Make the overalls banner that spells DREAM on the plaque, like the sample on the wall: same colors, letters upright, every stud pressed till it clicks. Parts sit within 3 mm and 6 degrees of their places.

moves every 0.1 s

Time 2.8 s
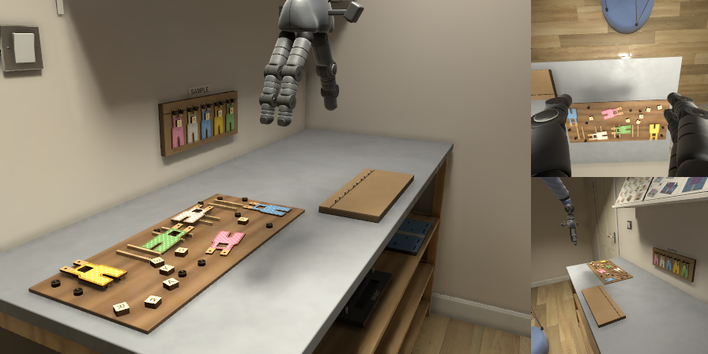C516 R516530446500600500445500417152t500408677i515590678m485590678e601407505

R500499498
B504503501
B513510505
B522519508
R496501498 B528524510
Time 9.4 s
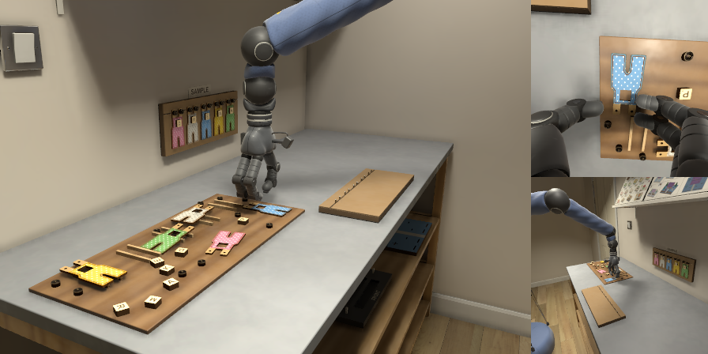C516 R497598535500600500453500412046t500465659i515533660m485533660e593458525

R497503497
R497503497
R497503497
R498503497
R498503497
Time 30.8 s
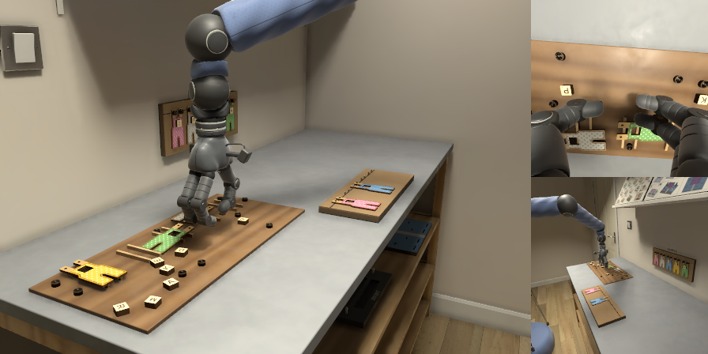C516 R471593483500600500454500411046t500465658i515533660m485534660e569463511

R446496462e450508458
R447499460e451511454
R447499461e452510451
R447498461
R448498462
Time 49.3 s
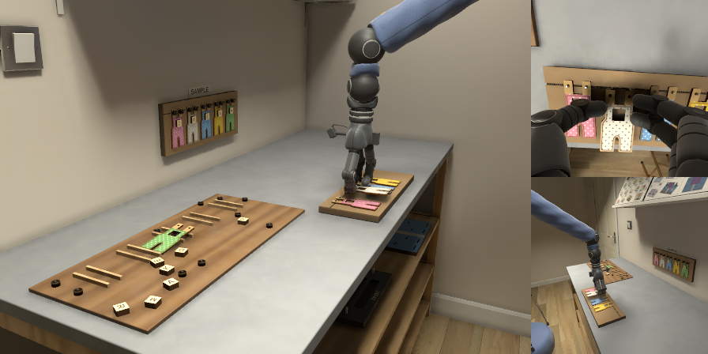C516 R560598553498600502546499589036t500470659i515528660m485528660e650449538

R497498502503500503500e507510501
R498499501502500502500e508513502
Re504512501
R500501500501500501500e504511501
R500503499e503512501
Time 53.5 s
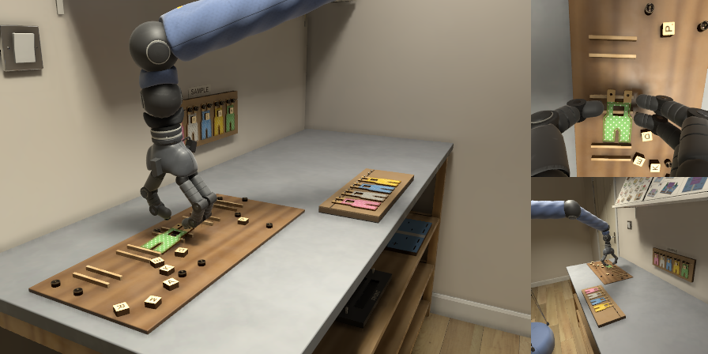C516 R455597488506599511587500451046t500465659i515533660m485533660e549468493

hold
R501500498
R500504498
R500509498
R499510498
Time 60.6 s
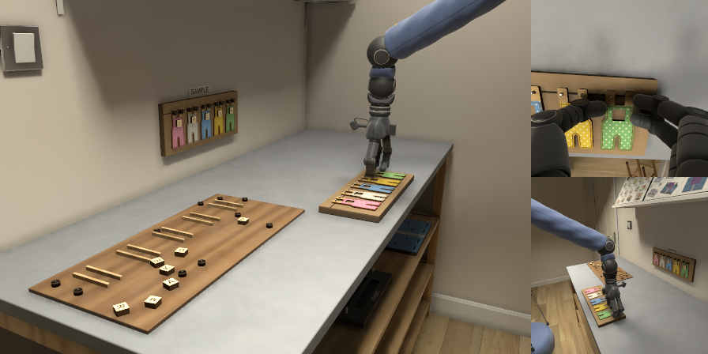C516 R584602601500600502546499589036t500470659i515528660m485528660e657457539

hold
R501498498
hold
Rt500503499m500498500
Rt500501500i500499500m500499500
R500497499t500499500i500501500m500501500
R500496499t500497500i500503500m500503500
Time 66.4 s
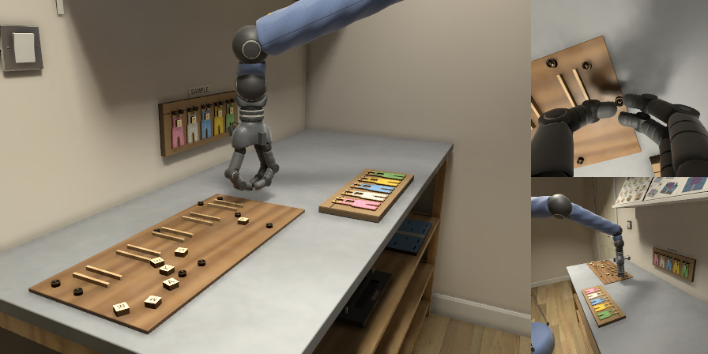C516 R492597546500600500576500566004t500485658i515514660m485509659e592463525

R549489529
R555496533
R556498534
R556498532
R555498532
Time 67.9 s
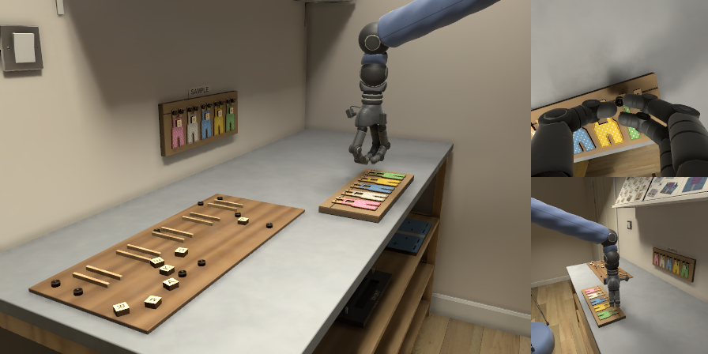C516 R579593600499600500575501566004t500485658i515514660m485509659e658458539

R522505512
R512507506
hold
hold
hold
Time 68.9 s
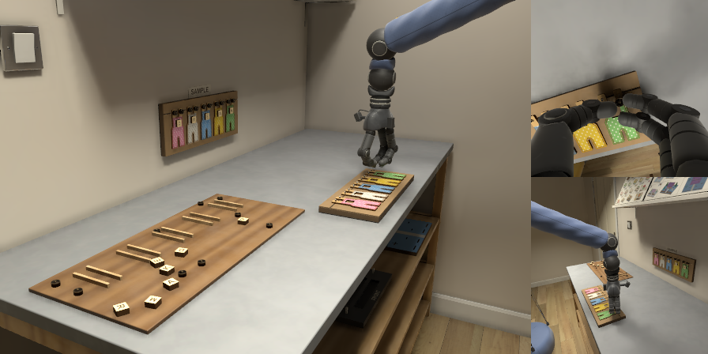C516 R584597605500600500575500566004t500485658i515514660m485509659e658461539

R498502500
R500501499
R500501499
R500502499
R500502498t500503499i500495498
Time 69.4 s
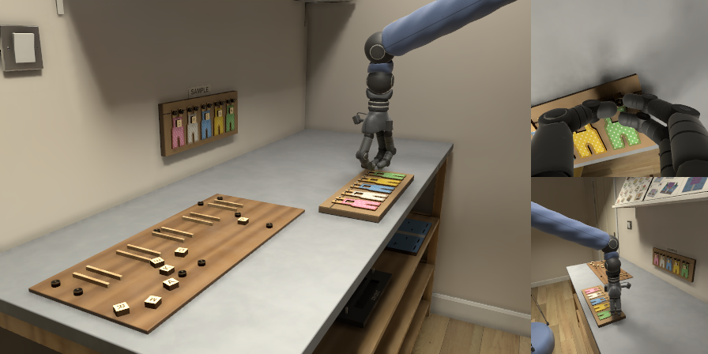C516 R584599605500600500575500566004t500485658i515514660m485509659e657462539

R500500498
hold
hold
hold
Rt500502499i500496498
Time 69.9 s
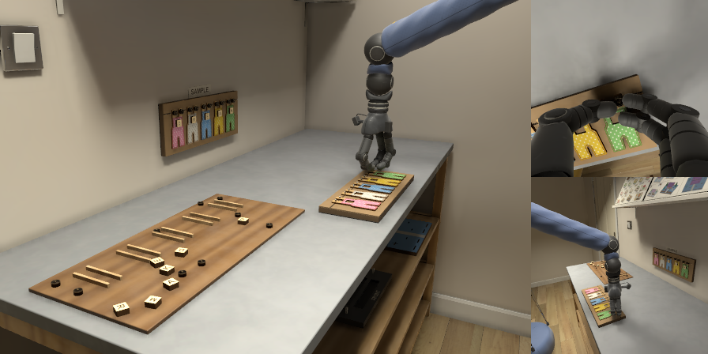C516 R584600605500600500575500566004t500485659i515513660m485509659e657462539

R501499498t500501500i500499500
R500498498t500499500i500501500m500501500
R500497499t500498500i500503500m500503500
R500496499t500496500i500504500m500504500
R501495499i500504500m500507501
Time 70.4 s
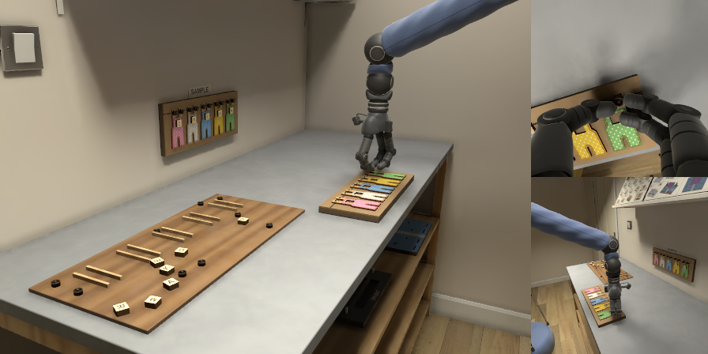C516 R584600605500600500575500566008t500483659i515516660m485511659e657462539

R501494499m500506501
R502494501m500505501
R503495505t500500499
R504496508
R504498507
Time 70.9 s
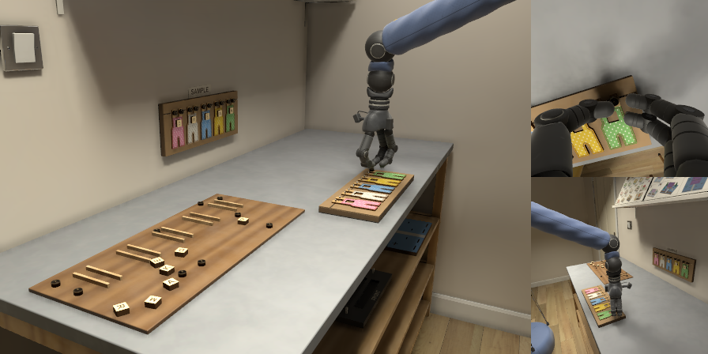C516 R585598607500600500575500566015t500481659i515518660m485518660e657462539

R504500505
R503503502
R501504500
R501506499
R501509499
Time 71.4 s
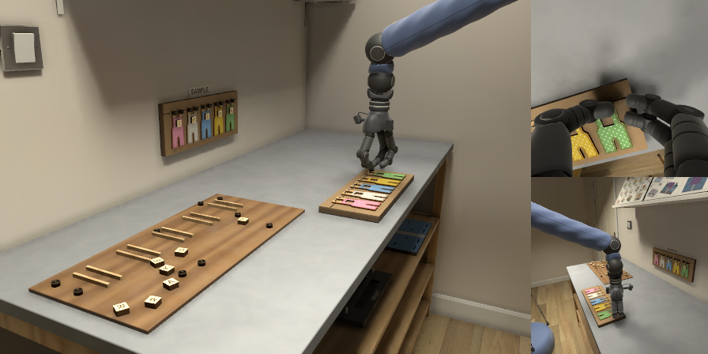C516 R585600609500600500575500566014t500482656i515518660m485518660e655463539

R502509499t500498503
R503506500
R503499500t500497506
R503493500t500496506
R502493499t500497505
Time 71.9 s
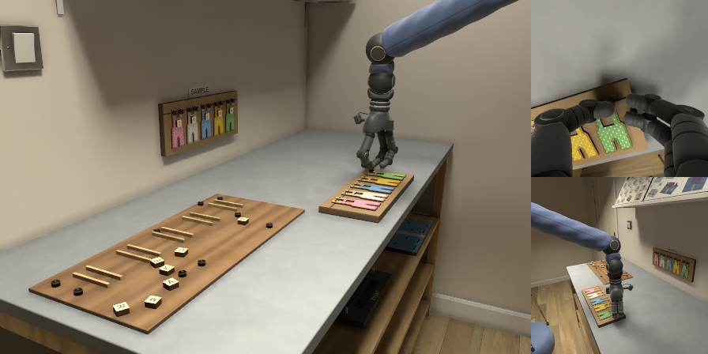C516 R586599609499600500575501566015t500480659i515518660m485518660e656463539

hold
hold
hold
Rt500499500
hold
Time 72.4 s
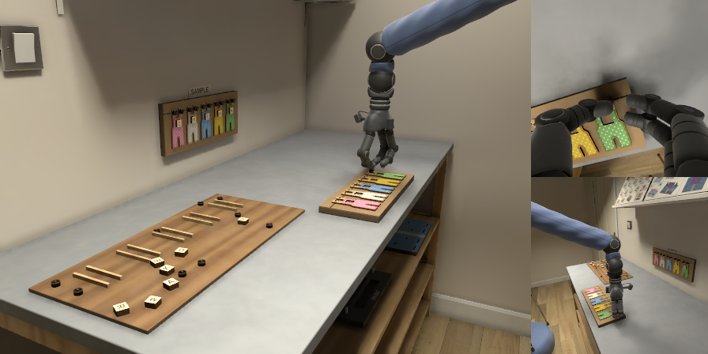C516 R586599609500600500575500566017t500479661i515518660m485518660e656462539

R499494498t500500499
R497487497t500501498
R487484491t500502498
R472486482500502500500
R457490474500504500500e471497500
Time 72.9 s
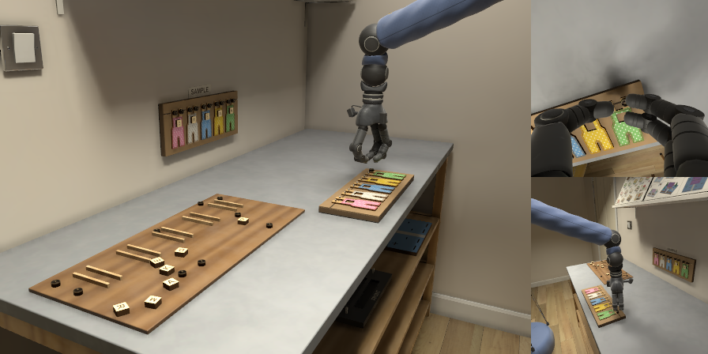C516 R577593605499600500577500564015t500480659i515518660m485518660e654460539

R449495469500506499500
R444498466500507500500
R445500467500508500500
R445498467500509500500
R444497466500510500500
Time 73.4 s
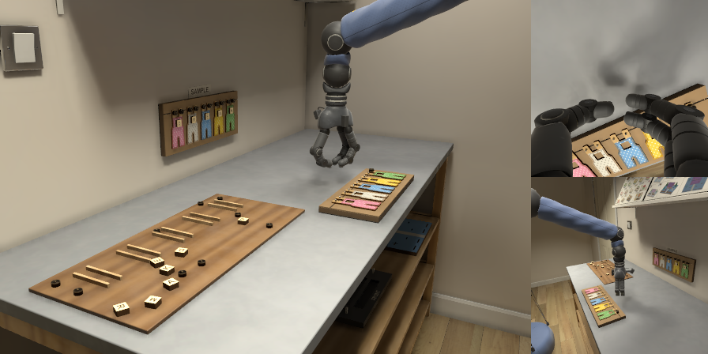C516 R547593588500600500585500552015t500481659i515518660m485518660e636460538

R444498466500510500500
R443498467500509501500
R444498467500509500500
R445498467500509500500e449507486
R444497467500509501500
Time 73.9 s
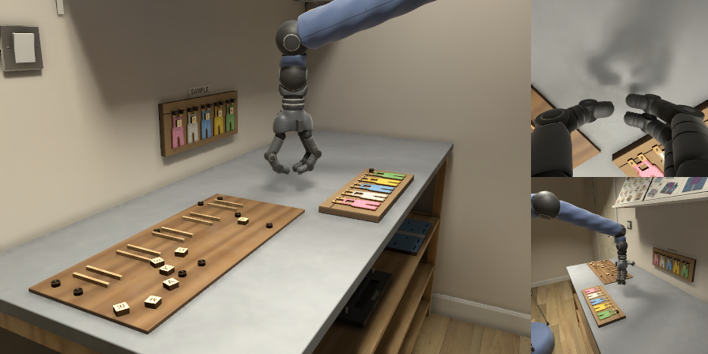C516 R516594570501600500593500536015t500481659i515518660m485518660e612463533

R445497468501509501500
R444497467501509500500
R444499466500510500500
R444499466500510500500
R447499468501509500500
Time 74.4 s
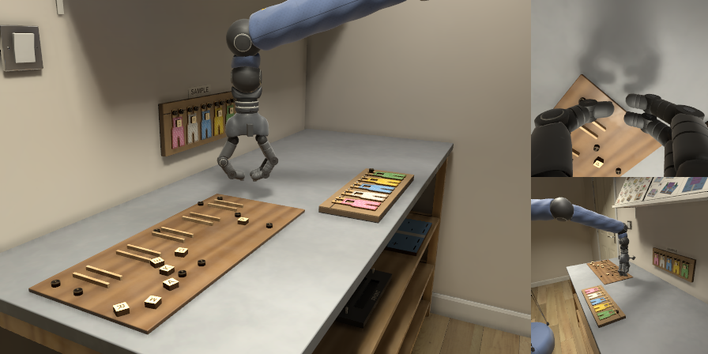C516 R486593553500600500598500519015t500481659i515518660m485518660e586468522

R453502471501507501500
R464507478500506501500
R476511485500504501500
R489514492
R498510497501501500500
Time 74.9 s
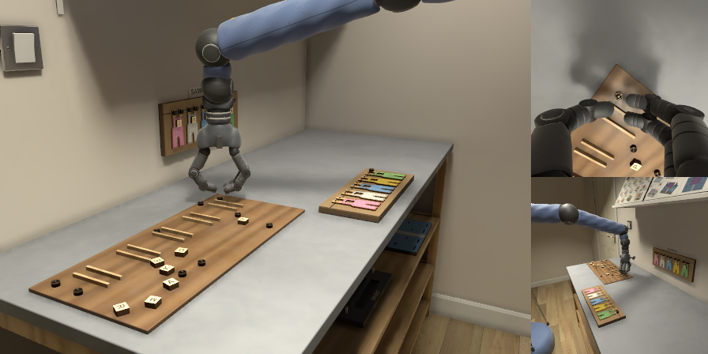C516 R472599545500600500599500511015t500481659i515518660m485518660e569474511

R501503499
R501499499
hold
hold
R501502498
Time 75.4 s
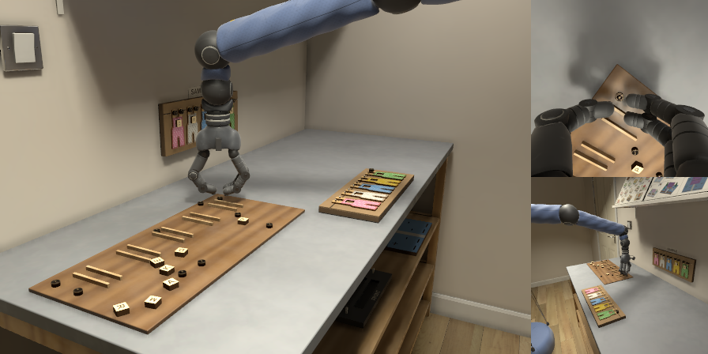C516 R471600545500600500599500511015t500481659i515518660m485518660e569475510

R500506498
R500507499
R501505499
R501503498
R501501498t500504500i500496500m500495500
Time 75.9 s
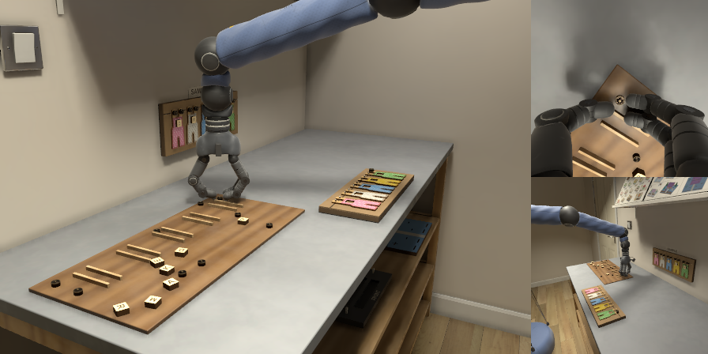C516 R471603545500600500599500510014t500481658i515518660m485518660e568477509

R501501498i500495500
Rt500504501i500495500m500500499
Rt500503501i500495500m500501499
Rt500498500i500499499m500498498
R501501498t500499500i500497498m500495499
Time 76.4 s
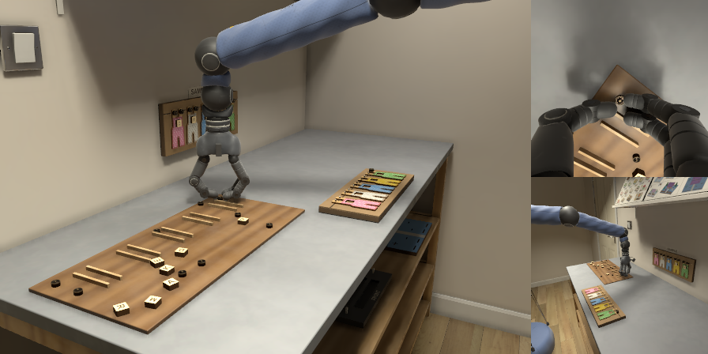C516 R471603545500600500599500510009t500485658i515515661m485517660e568478509

Rt500500499i500496497
R501498498i500497498
R500496498t500502499i500498499
hold
Rt500503499i500497499
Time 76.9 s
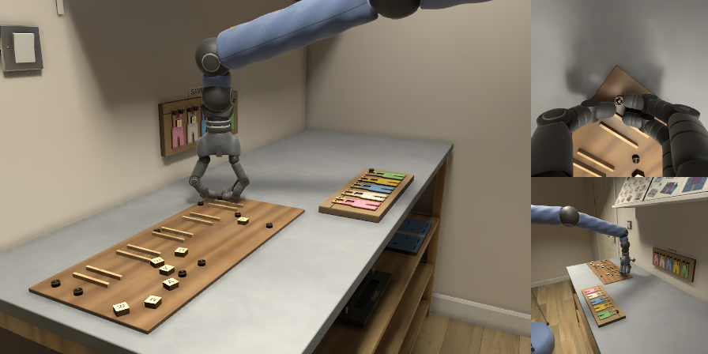C516 R471604546500600500599500511008t500484658i515514660m485515661e568478509

hold
R501498498
Rt500502499
hold
hold
Ri500497499m500498499
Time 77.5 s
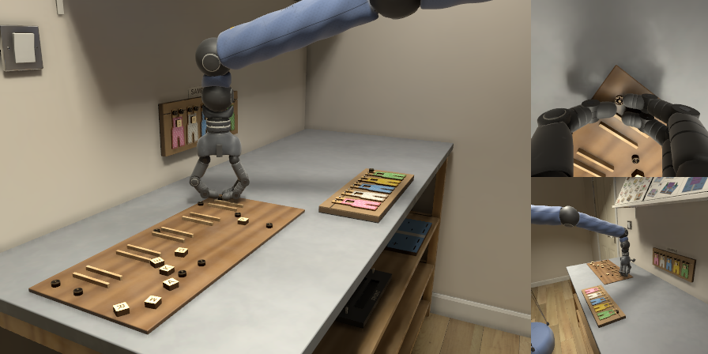C516 R472604546500600500599500511007t500484658i515514660m485514660e568478509

Rt500501500i500499500m500499500
Rt500499500i500501500m500501500
Rt500498500i500502500m500502500
hold
hold
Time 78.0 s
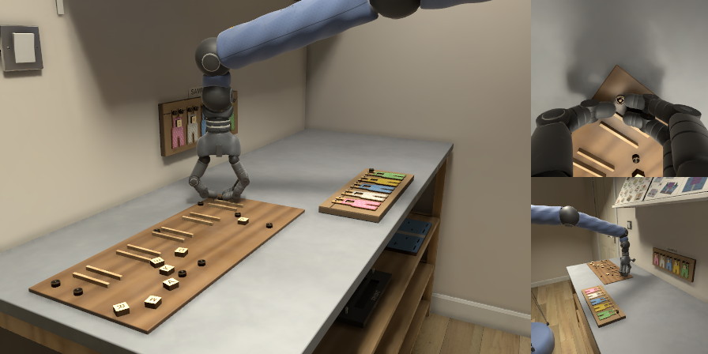C516 R471604545500600500599500511010t500483658i515515661m485516661e568478509

hold
R500499499
R500500500t500504501i500495500m500495500
Rt500505501i500494500
Ri500494499m500494499
Rt500500499i500498498m500499499
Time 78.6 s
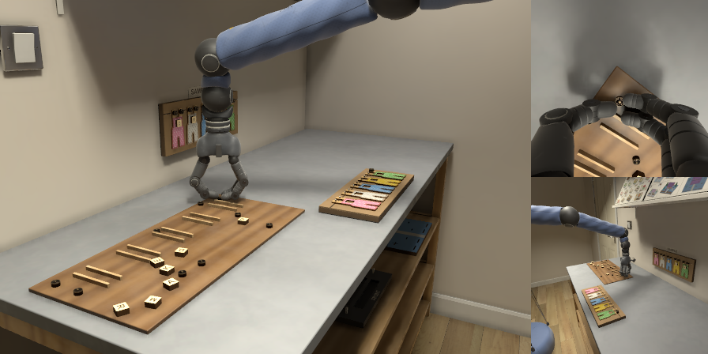C516 R471604546500600500599500510006t500485660i515514662m485513661e567478509

Rt500502497i500497497m500498498
Rt500503497i500496497
hold
hold
R500491498
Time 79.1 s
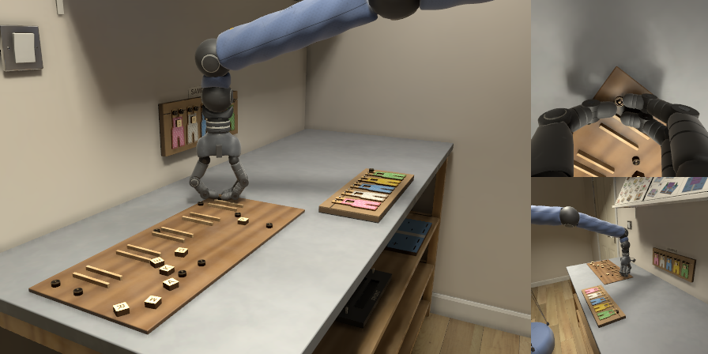C516 R471604546500600500599500511006t500485658i515514661m485513660e567478509

R502483499
R512474503
R526472509500500500500i500497498
R543479519t500502499i500497499
R556490525
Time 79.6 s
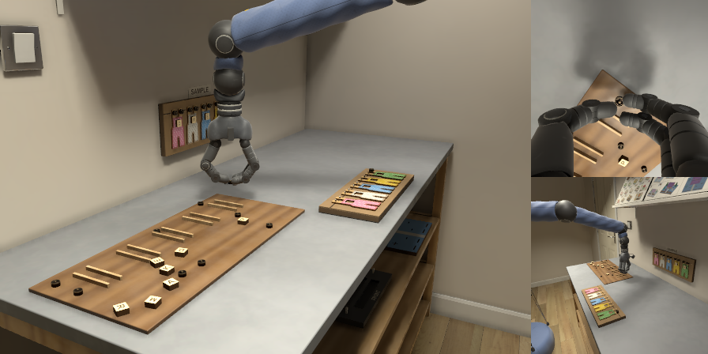C516 R481594550500600501599500511005t500485658i515514661m485511659e580470518

R562497527
R562498527t500503498i500496498
R562498527t500502499i500497499
R562498527
R563498527
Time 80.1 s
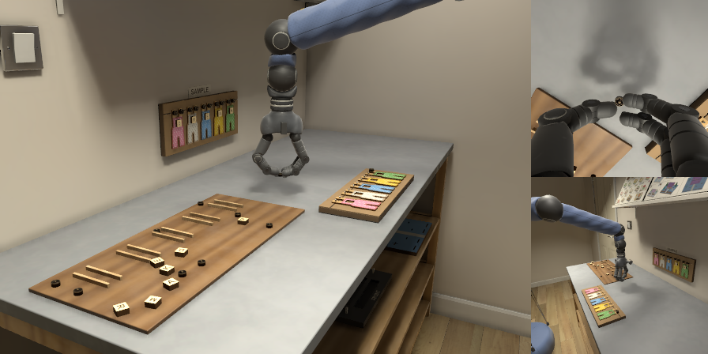C516 R514593566500600501599500511005t500485659i515514661m485511659e612467533

R562498527e546496513
R563498528
R562498527
R561499527
R562498528
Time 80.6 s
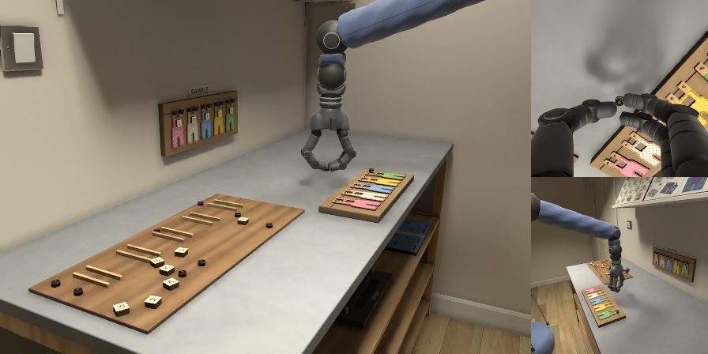C516 R548593581500600500599500511005t500485659i515514661m485511659e640464538

R560498526
R559498525
R549500521
R539501517e519502500
R525505510e507501501
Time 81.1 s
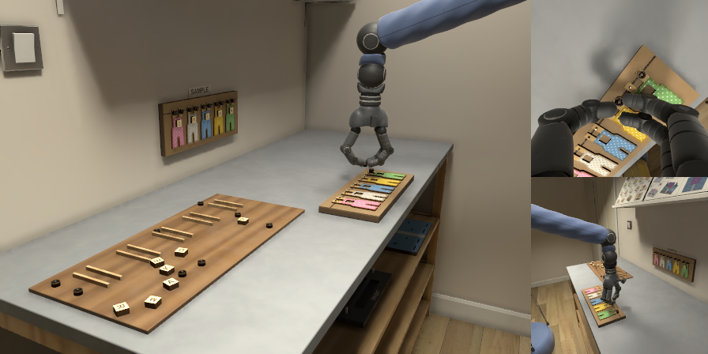C516 R576594594500600500599500511005t500485659i515514661m485511659e661464539

R513507504e499503500
R506505501e496505501
hold
hold
hold
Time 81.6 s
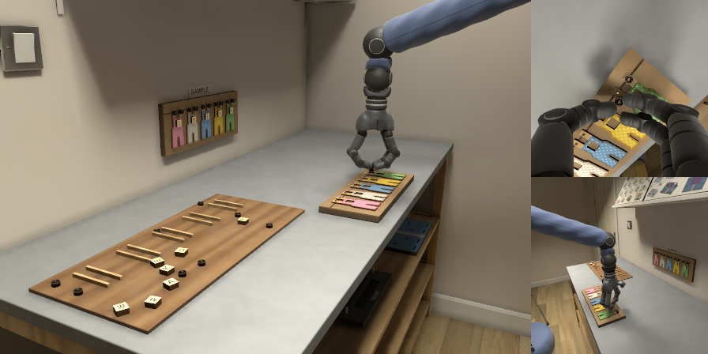C516 R580597596500600500599500511005t500485659i515514661m485511659e663465539

R499499502
R497502505
R497503504
R498502501
R500501499
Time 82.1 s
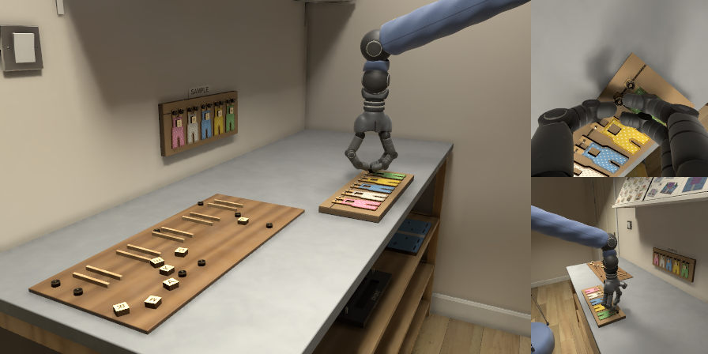C516 R579598598500600500599500511005t500485659i515514661m485511659e660466539

R501501498
R501501499
R500501499
hold
R500499498
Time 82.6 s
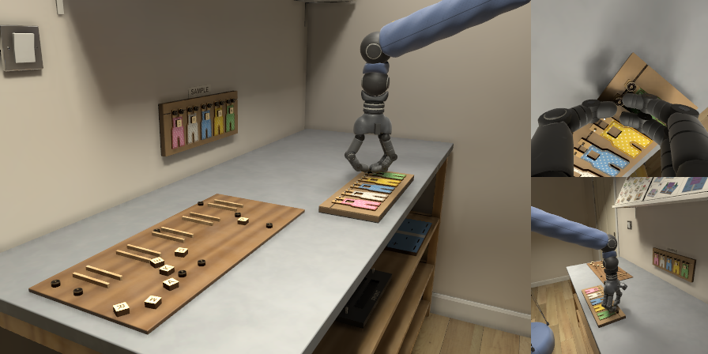C516 R579600598500600500599500511005t500485659i515514661m485511659e659466539

hold
hold
R501499499t500501499i500499499
Rt500501500i500499500
Rt500498500i500502500m500502500
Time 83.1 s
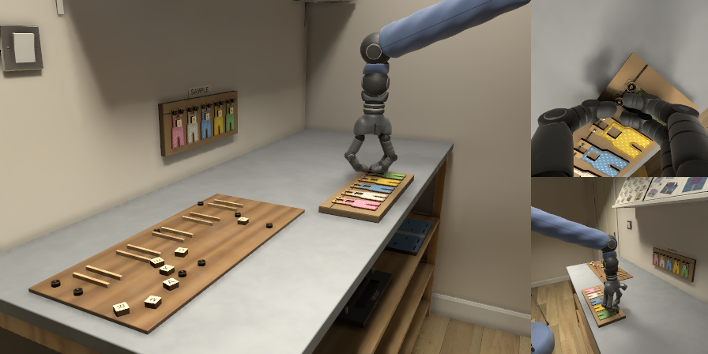C516 R579600598500600500599500511005t500484659i515514661m485511659e659467539

R500497498t500497500i500503500m500503500
R500496498t500495500i500505500m500505500
R500494499t500497500m500505501
R501494499
R503494500
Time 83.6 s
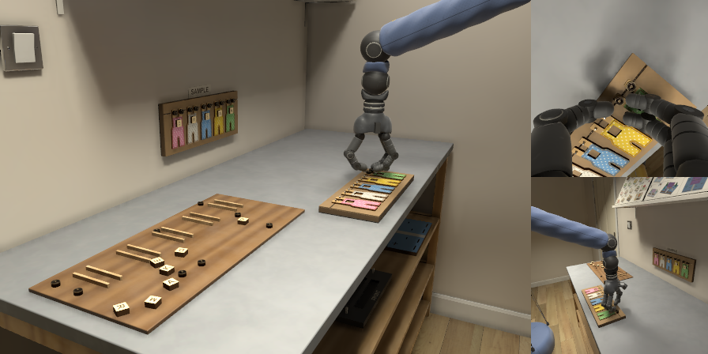C516 R579599598500600500599500511015t500480659i515518661m485517660e660466539

R507495502i500500499
R509496504m500501500
R508498503
R506500502
R504503501
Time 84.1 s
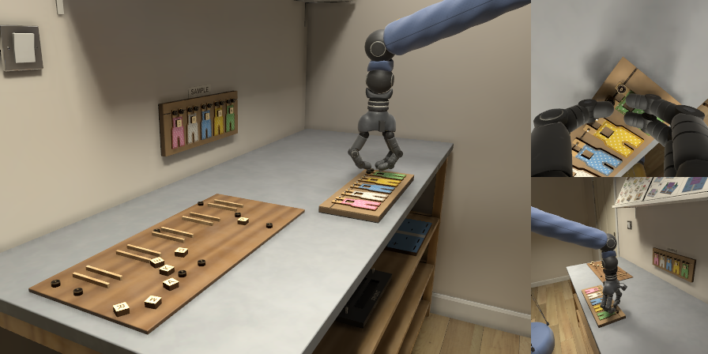C516 R583598600500600500599500511016t500480659i515518660m485518660e662466539

R502505499
R500506498
R501509498t500500501
R502509499
R503506499t500498504
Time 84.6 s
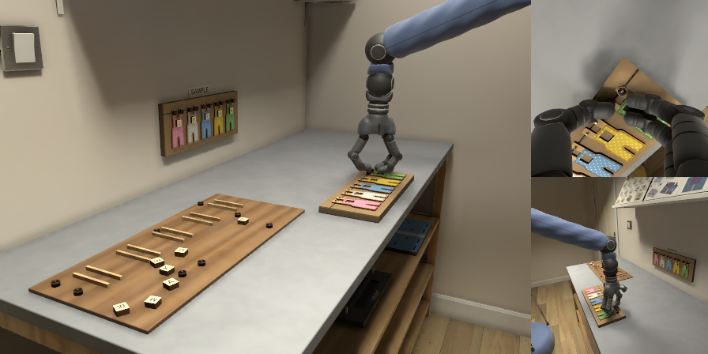C516 R582600600499600500599501511013t500482655i515518660m485518660e661467539

R503499499
R503493499t500497506
R502493499
Rt500498503
Rt500499501
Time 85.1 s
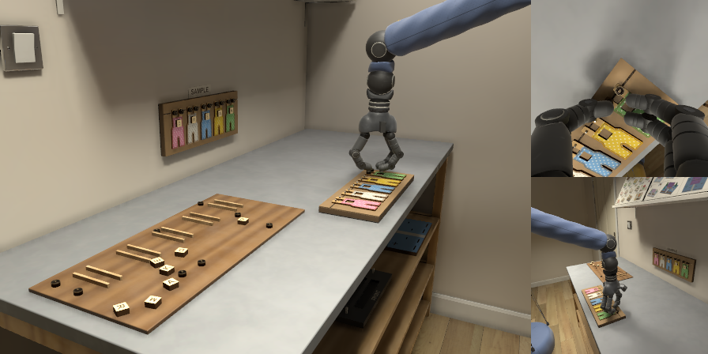C516 R583599600500600500599500511016t500480661i515518660m485518660e662466539

hold
Rt500500499
Rt500501498
R500494497
R498487496
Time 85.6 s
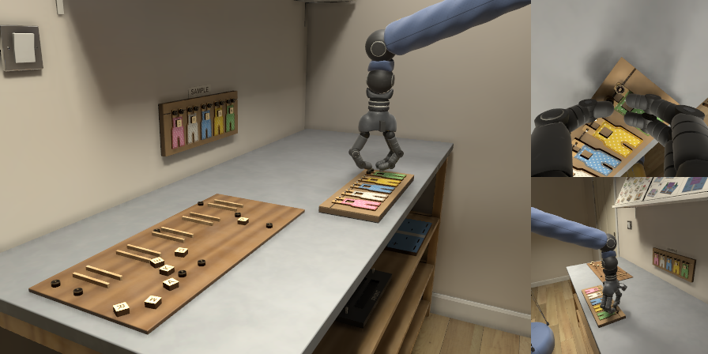C516 R583598600500600500599500511015t500480659i515518660m485518660e662466539

R489484489
R475486478
R463491467500499500500
R456496460e472498501
R453498457
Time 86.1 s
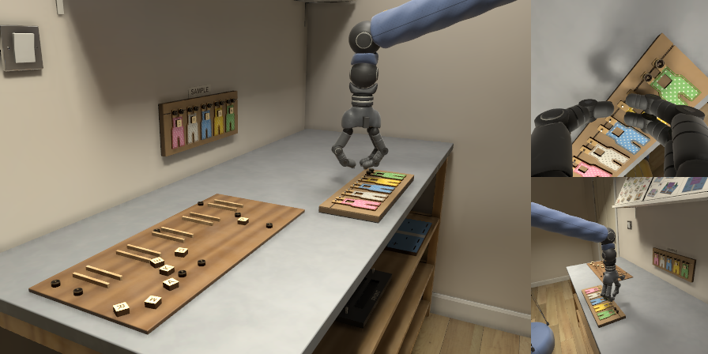C516 R568593587500600501599500512015t500480659i515518660m485518660e657464539

R452498457500499500500
R452498456499498500500
R452498457499498500500
R452498457e459502497
R452498457500499500500
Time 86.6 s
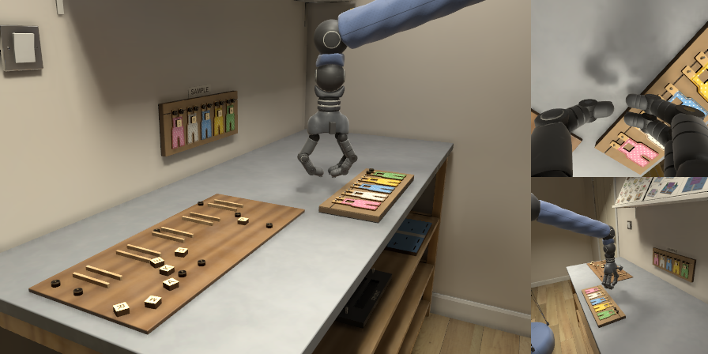C516 R539593563500600500599500514015t500480659i515518660m485518660e639464538

R451498456500498500500
R451498456
R452499456500499500500
R453498457500498501500e456503489
R453498457
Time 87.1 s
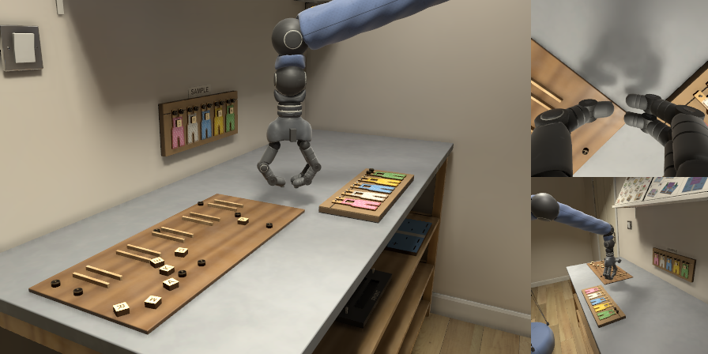C516 R513593540500600500599500517015t500480659i515518660m485518660e615465534

R452497458500499500500
R453498458500499500500
R454499459500498500500
R461503464
R469508471
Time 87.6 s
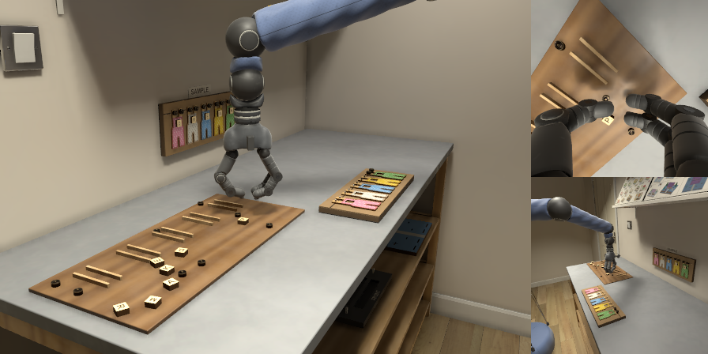C516 R489595519501600500598499519015t500480659i515518660m485518660e591468524

R480512480e475511487
R491513491e488508492
R498510497
R500502499
hold
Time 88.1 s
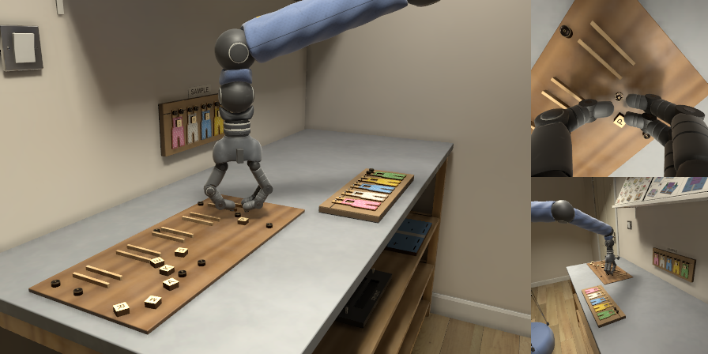C516 R485600516501600500598499519015t500480659i515518660m485518660e585471521

hold
hold
R500503499
R500507499
R500507499
R500505499
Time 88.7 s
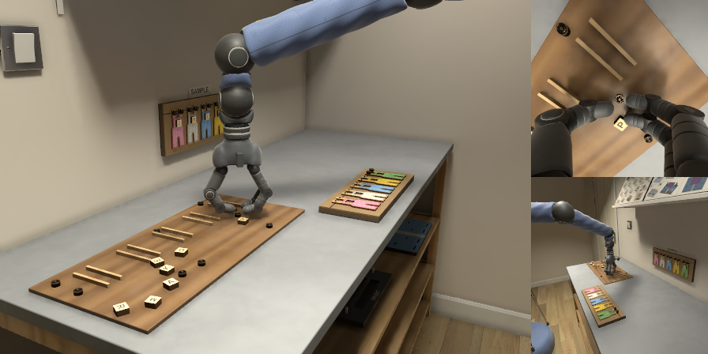C516 R485602516501600500598499519015t500480659i515518660m485518660e584472520

R500503499
R501501498t500504500i500496500m500496500
R501500498t500505500i500495500m500495500
Rt500505500i500495500m500495500
R500499499t500504500i500495500m500495500
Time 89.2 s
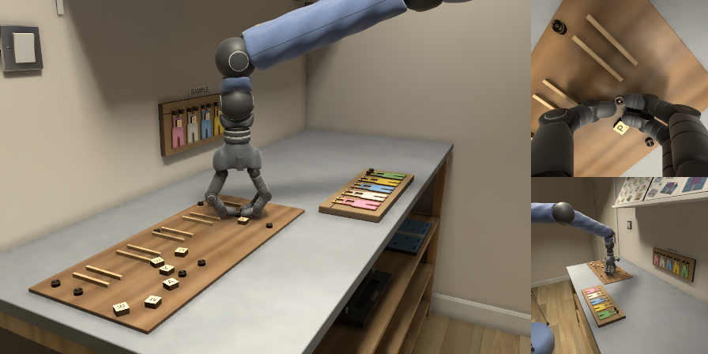C516 R485604516500600500598500519007t500485659i515514660m485514660e584473520

Rt500499500i500499500m500495500
Rm500495500
Rt500501498i500498499m500500499
Rt500504498i500497499m500500499
Rt500504498i500497499m500500499
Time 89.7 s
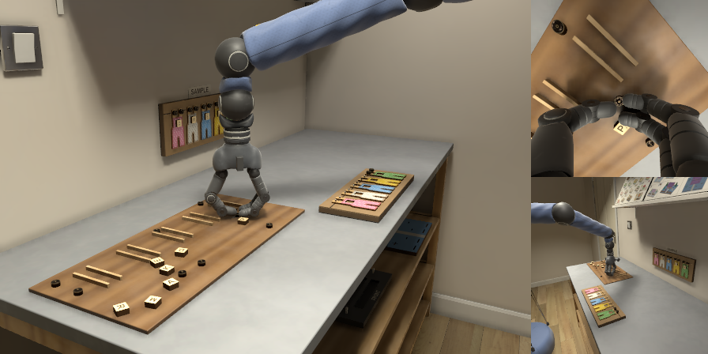C516 R485604516500600500598500519005t500484659i515513660m485510660e584473520

R501495499t500504498
R501489499t500504498i500496498m500499499
R505481502
R512473508
R526474519
